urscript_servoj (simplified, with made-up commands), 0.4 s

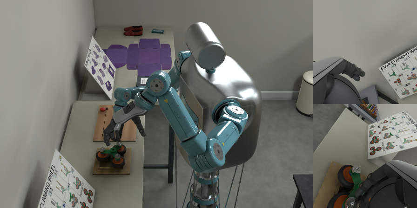R joints 5 35 -9 113 54 -76 -29, 384 -242 110, -3 -2 -100, 64 77 -3, 7, tips 15 35 124, 24 56 125, 6 57 125. L joints 105 50 -47 91 74 -113 32, 464 328 592, 0 0 -100, -100 0 0, 96, tips 15 12 123, 21 -106 124, 4 -106 125. Torso joints 456. Base. Camera 668 1327 1437, -24 -78 -58, -96 29 0
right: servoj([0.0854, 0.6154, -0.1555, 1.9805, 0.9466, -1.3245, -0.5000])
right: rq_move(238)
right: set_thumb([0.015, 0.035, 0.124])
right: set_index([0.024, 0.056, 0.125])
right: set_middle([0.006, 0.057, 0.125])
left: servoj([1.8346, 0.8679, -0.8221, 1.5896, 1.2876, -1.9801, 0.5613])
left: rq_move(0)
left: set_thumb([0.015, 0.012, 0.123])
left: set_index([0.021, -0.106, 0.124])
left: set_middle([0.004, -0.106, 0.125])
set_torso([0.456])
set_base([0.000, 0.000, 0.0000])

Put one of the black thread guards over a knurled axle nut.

right: servoj([0.0756, 0.6062, -0.1696, 1.9466, 0.9337, -1.2948, -0.5235])
right: rq_move(255)
right: set_thumb([0.017, 0.049, 0.119])
right: set_index([0.022, 0.049, 0.123])
right: set_middle([0.006, 0.052, 0.123])
set_base([0.000, 0.000, -0.0001])
